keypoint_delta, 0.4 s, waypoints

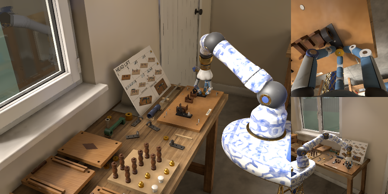R 309 845 1605, 0 100 0, 100 0 9, 24, tips 0 -20 146, 17 10 145, -17 11 146. Base. Camera 893, -2 47 88, 100 5 0

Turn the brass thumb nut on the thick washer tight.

R500502500518500463482500537t500498501i499499502m498499501 B500500500
